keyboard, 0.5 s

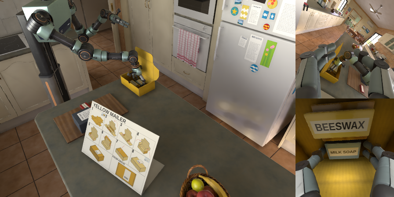R -101 918 1347, 14 98 11, -63 0 78, 87, tips 0 -54 146, 12 51 147, -12 51 147. L -201 550 1594, 69 11 -71, -53 -60 -60, 42, tips 0 30 145, 12 -29 147, -12 -29 146. Base. Camera 942, -3 63 78, 100 4 0

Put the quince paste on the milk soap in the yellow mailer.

R> a1 r54 s1
